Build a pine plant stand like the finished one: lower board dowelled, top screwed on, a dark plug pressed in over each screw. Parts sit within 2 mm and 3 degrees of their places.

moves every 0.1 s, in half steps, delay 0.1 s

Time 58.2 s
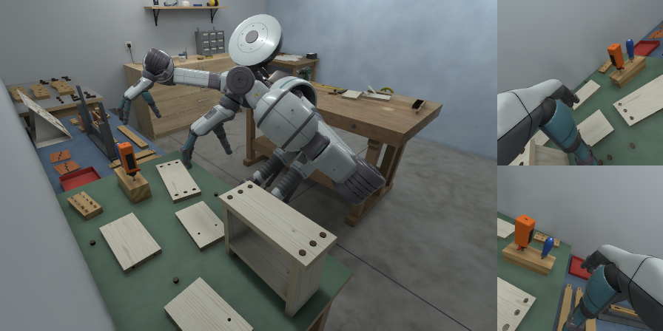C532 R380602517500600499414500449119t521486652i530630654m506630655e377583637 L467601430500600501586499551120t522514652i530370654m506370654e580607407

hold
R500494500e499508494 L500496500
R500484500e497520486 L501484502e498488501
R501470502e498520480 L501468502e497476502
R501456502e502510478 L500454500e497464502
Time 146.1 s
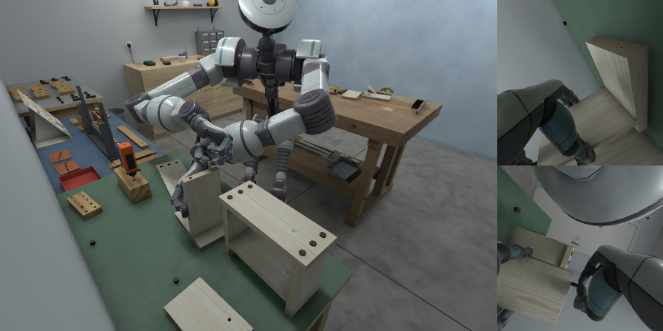C532 R470593406484519403598491482000t524546633i528568635m509555581e373600539 L464629405559504419581499559107t521501654i529374655m505375655e552570448

R499506498
R499504498
Rt501503499i500497498
Rt501502500i500498499m500500501
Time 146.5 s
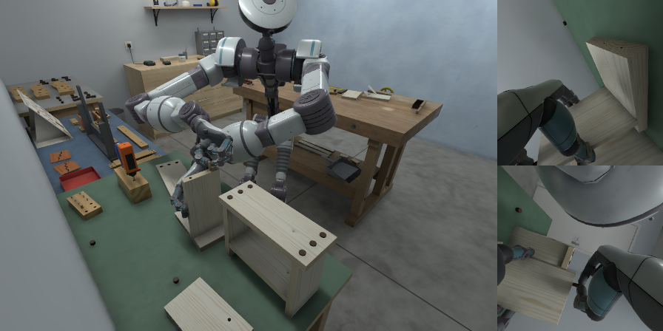C532 R470594406484520403598491482000t524547633i528568635m509555581e373600540 L464629405559504419581499559107t521501654i529374655m505375655e552570448

Rm500500502
Rm500500503
Rt500502499
hold
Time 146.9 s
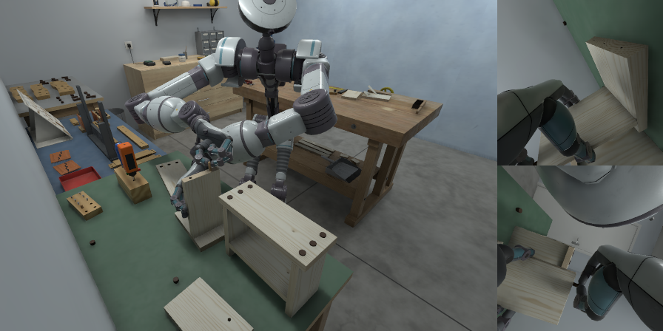C532 R470594406484520403598492482000t525547634i527568636m509555584e373600540 L464629405559504419581499559107t521501654i529374655m505375655e552570448

Rt500501499
Rt500501500i500499500
Rt500499500i500501500
hold
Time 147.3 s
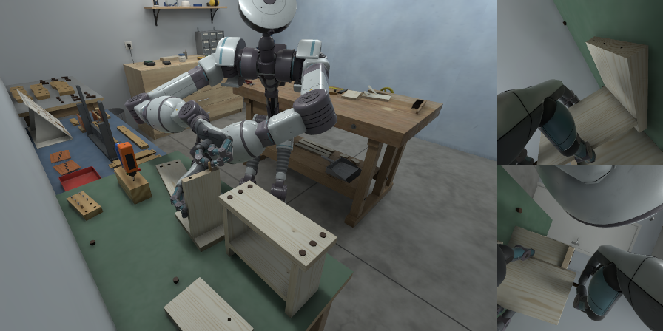C532 R470594406484520403598492482000t525547633i527568636m509555584e373600540 L464629405559504419581499559107t521501654i529374655m505375655e552570448

Rt500498500i500501500
Rt500497500i499504500m500500502
Rt500495500i499506499
Rt500493500i499509500m500499505
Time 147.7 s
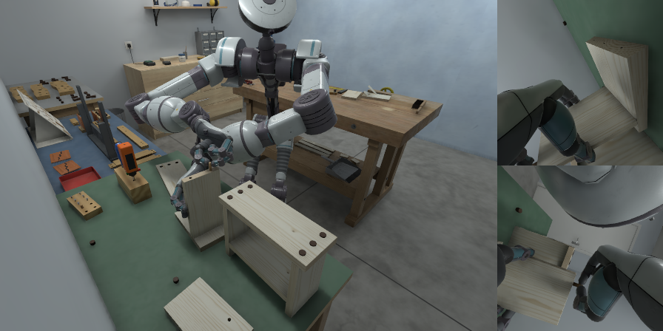C532 R470594406484519403598492482000t525544634i527572636m509555585e373600540 L464629405559504419581499559107t521501654i529374655m505375655e552570448

Rt500495500i500506500m500499505
Ri500502500m499500505
hold
Rm500500502
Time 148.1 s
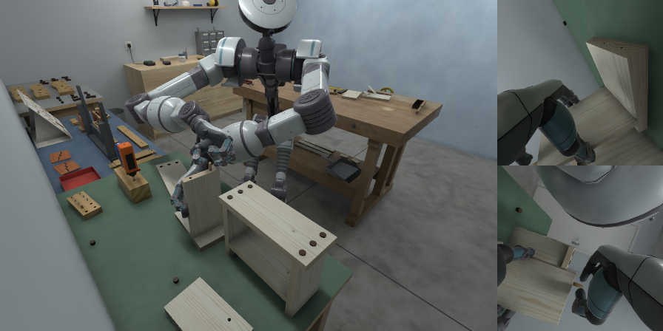C532 R470594406484520403598492482008t524538634i526578635m508554592e373600540 L464629405559504419581499559107t521501654i529374655m505375655e552570448

hold
Rm500500501
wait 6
R501498502t500501499i500499499
R502496503t500504499i500497499m500500497
R502494508t500501500i500499500m500501500
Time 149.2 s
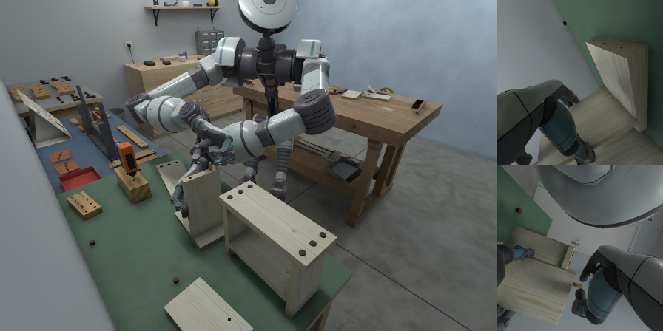C532 R471593407484520403598492482005t524540633i526576635m508554591e373600540 L464629405559504419581499559107t521501654i529374655m505375655e552570448

R501492513t500502499i500498499m500500498
R502488515t500499501i500501501m500500502
R503482517
R503474517503500501500
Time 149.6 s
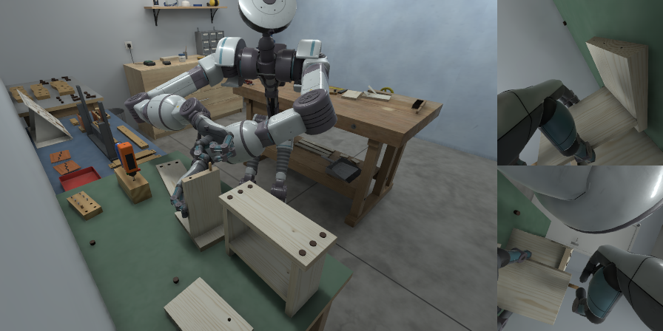C532 R471591409484520403598491482005t524540633i526577635m508554593e372599541 L464629405559504419581499559107t521501654i529374655m505375655e552570448

R501468518504500500500t500499500
R504468516510502497500
R503472510519504494500
R504476500529504490500
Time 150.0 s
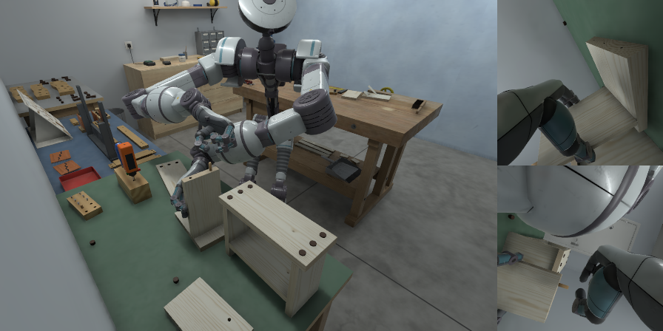C532 R472584413483529406597491480006t524539633i526577636m508554593e370592539 L464629405559504419581499559107t521501654i529374655m505375655e552570448

R503482494535504489500
R504488491539506487500
R502488487541506488500
R504490486541506488500
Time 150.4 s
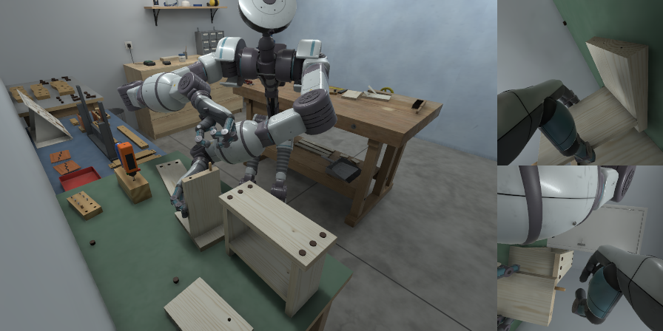C532 R472583412483551416596489474006t524539633i526577636m508554593e371581532 L464629405559504419581499559107t521501654i529374655m505375655e552570448

R503490485539506487500e517446461
R503492485539506487500
R500492484539506487500
R503494485540506486500
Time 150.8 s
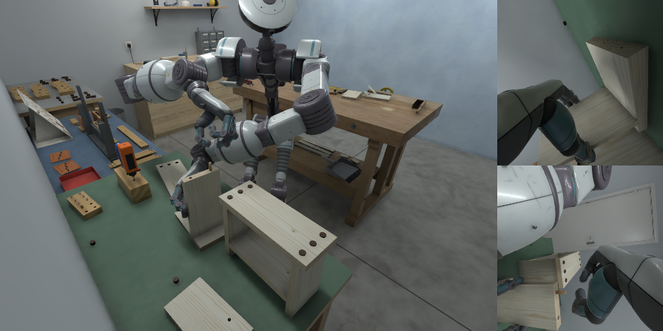C532 R473582409485573434593488466006t524539633i526577636m508554593e375571524 L464629405559504419581499559107t521501654i529374655m505375655e552570448

R502494483540506486500
R502496483540506489500
R499498482540506489500
R499498482539506487500 Lt504456498i500524504m501519500
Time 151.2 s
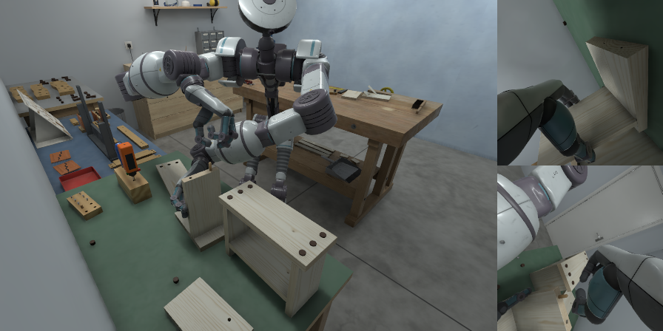C532 R473581407490590457591491459006t524539633i526577636m508554593e381567516 L464629405559504419581499559107t521501654i529374655m505375655e552570448

R501498481539506487500
R501500481537506488500
R500500484535506489500e535486464
R499504487532506491500e528486473
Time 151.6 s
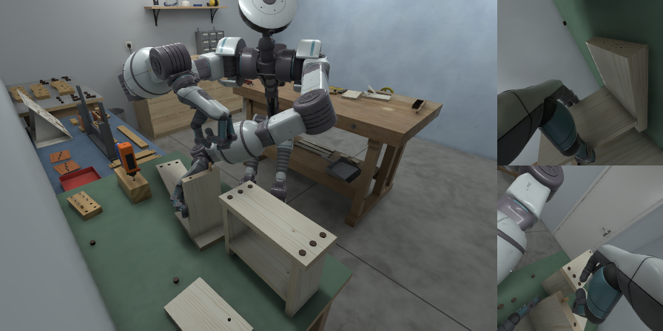C532 R473582405498598483588494453006t524539633i526577636m508554593e388565509 L464629405559504419581499559107t521501654i529374655m505375655e552570448

R499504489526504492500
R498512492519502494500
R500518496511502496500
R499530498506502499500
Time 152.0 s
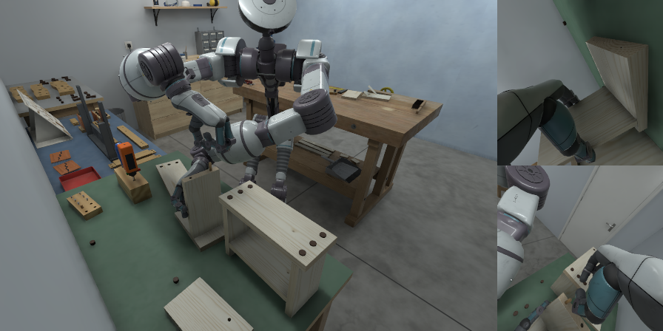C532 R474584404502600497587497451006t524539633i526577636m508554593e392565505 L464629405559504419581499559107t521501654i529374655m505375655e552570448

R499534498
R499530498
R500520500500500500500
hold
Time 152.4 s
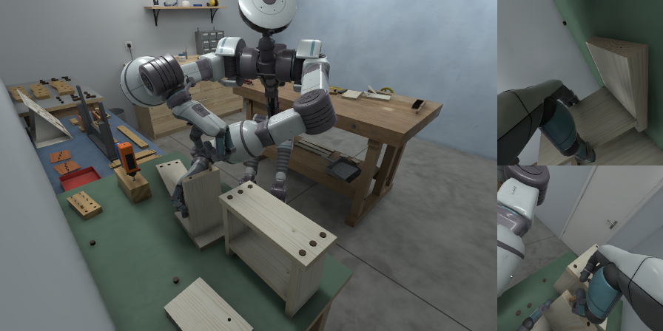C532 R474589404502600499587497450006t524539633i526577636m508554593e392568505 L464629405559504419581499559107t521501654i529374655m505375655e552570448

R499504498
hold
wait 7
R500504500
R498508501501500502500
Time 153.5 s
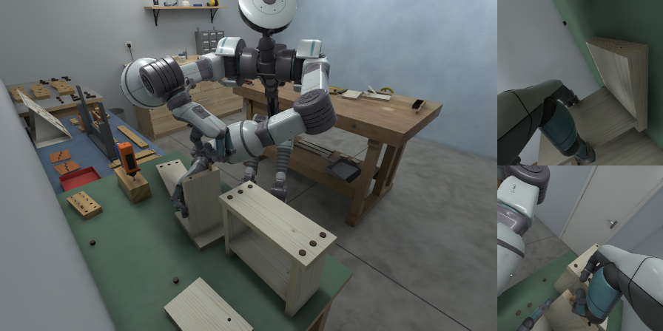C532 R474590404502600499587497450006t524539633i526577636m508554593e392568505 L464629405559504419581499559107t521501654i529374655m505375655e552570448

R498514501
R497518499502500503500
R497524499
R499526498e498506504
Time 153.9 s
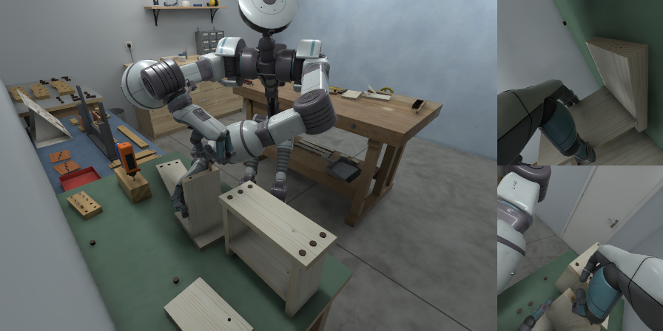C532 R473593404500600500587499450006t524539633i526577636m508554593e392569505 L464629405559504419581499559107t521501654i529374655m505375655e552570448

R500526500e493506508
R500530500
R501536497t500499502
R501542497 Lt502456498
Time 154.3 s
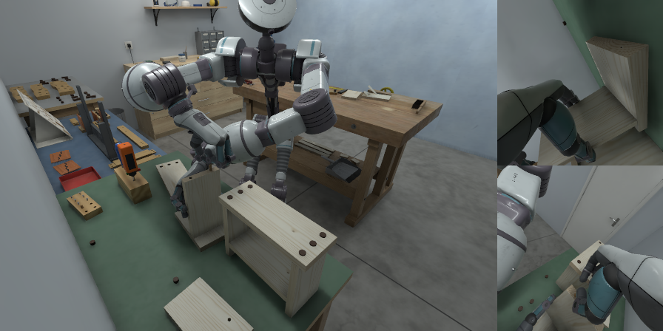C532 R473595404500600499587499450005t524541630i526577636m508554593e392570506 L464629405559504419581499559106t522501654i529374655m505375655e552570448

R502544496t500498505
R502548496
R502548496t501496507
R502548495t501495508 L497504499
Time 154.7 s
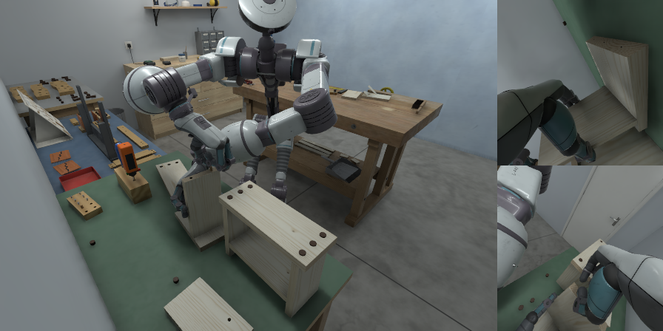C532 R473598404500600499587499450003t523542629i526577636m508554593e391571506 L465629405559504419581499559107t522501654i529374655m505375655e553570448

R503546494
Rt502494510
Rt502493510
Rt502492511
hold
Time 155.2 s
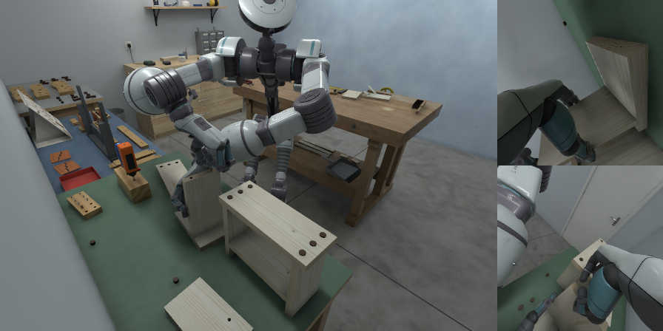C532 R473598404500600499587500450004t524542630i526577636m508554593e392571506 L465629405559504419581499559106t522501654i529374655m505375655e553570448

Rt502491511
hold
R502540495t502490511
R502532495
R502518495t502490509
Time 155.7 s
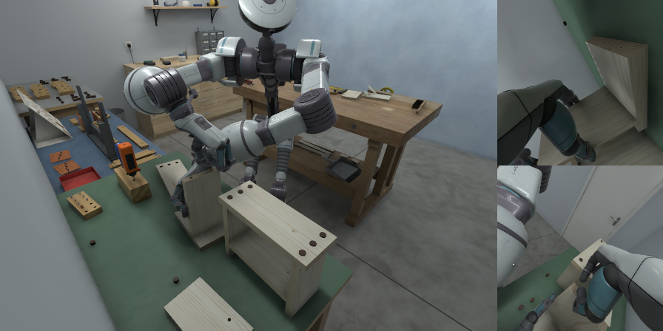C532 R473597404500600499587500450005t524541633i526577636m508554593e392571506 L465629405559504419581499559107t522501654i529374655m505375655e553570448

R500502496
R496484498
R488468500499502498500e493482504
R468460504497506499500t500496501e479474516
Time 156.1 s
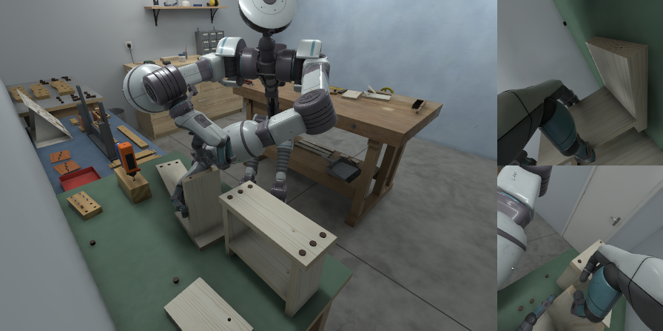C532 R472594404500600500587500450013t526533640i526577636m508554593e392569506 L464629405559504419581499559107t521501654i529374655m505375655e553570448

R445464508497508502500t499505495
R417484512498512504500t499506494
R398502514496514505500t499506495
R390518516496514505500e442504565
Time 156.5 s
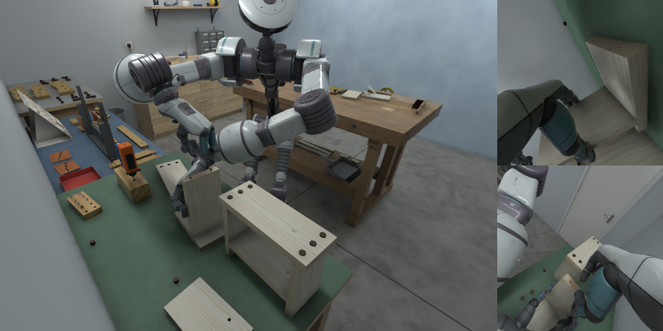C532 R457589406497600497582500443008t525538634i526577636m508554593e384567513 L464629405559504419581499559107t521501654i529374655m505375655e552570448

R388526517496514505500e445504566
R390530516496516505500e450508563
R392534515497516506500e457512561
R392536515497514506500e460512559
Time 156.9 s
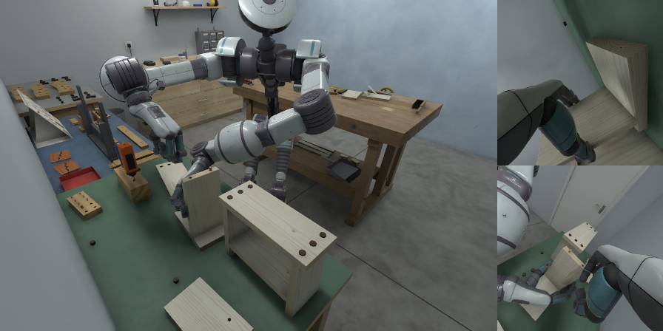C532 R434595410494600494576501435006t524539634i526577636m508554593e373568526 L464629405559504419581499559107t521501654i529374655m505375655e552570448

R392536515497514506500e463510560
R393540517496514505500e464510562
R393538517496516505500
R393542517497516506500
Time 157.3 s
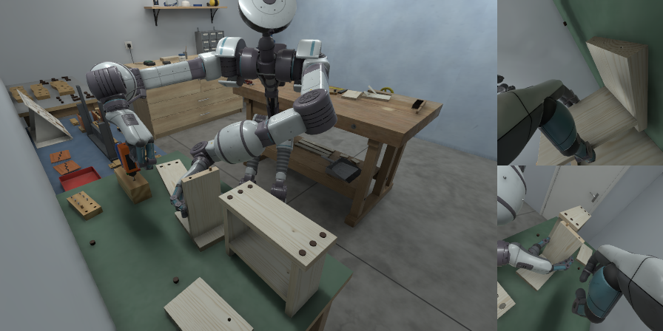C532 R412602414489599492569502427006t524539634i526577636m508554593e366570539 L464629405559504419581499559107t521501654i529374655m505375655e552570448

R394542516497514506500
R396546515494514506500
R396546515494516506500e478508551
R394548516497516506500e481504548
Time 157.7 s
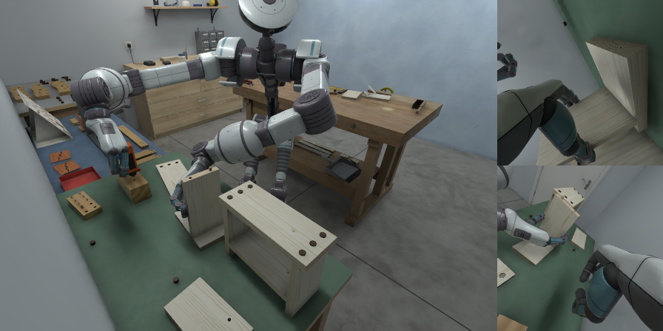C532 R390611417485598490560502420006t524539634i526577636m508554593e361573550 L464629405559504419581499559107t521501654i529374655m505375655e552570448

R396546515497514506500e485506543
R398552514496514505500e487512542
R398552514494516506500e488512539
R400556515494516506500e490514535
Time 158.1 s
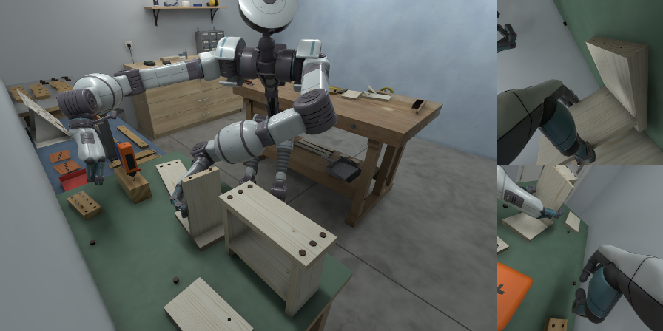C532 R368621421480597490551501414006t524539634i526577636m508554593e358575558 L464629405559504419581499559107t521501654i529374655m505375655e552570448

R405558515495514507500e493516529
R413560513497514506500e496514521
R426564512496512505500e496516518 Lt501457498m502519500
R447558507496510505500e498514513
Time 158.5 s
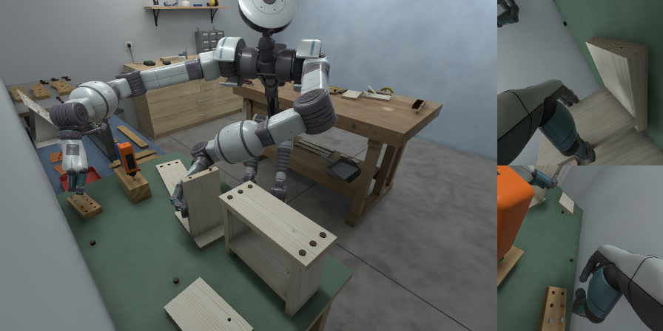C532 R350633424476596489543500410006t524539634i526577636m508554593e357578563 L464629405559504419581499559107t521501654i529374655m505375655e552570448

R468556504498506504500
R487550501
R496548500500502500500
R499534498
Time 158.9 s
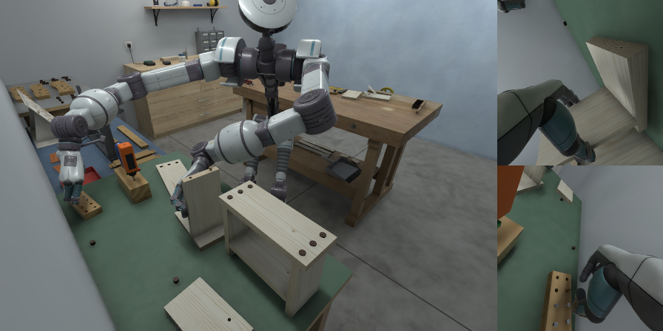C532 R345643424474596489540500408006t524539634i526577636m508554593e358581564 L464629405559504419581499559107t521501654i529374655m505375655e552570448

R499522498
R499510498
hold
R502502499
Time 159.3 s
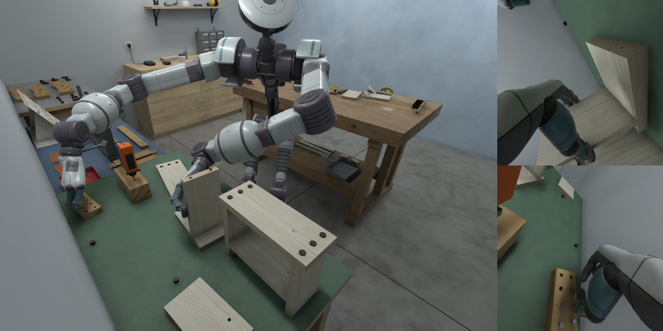C532 R345646424474596489540500408006t524539634i526577636m508554593e358583563 L464629405559504419581500559107t521501654i529374655m505375655e552570448

hold
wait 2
R498504501
R499506503498500501500 Lt503456498
R500514504
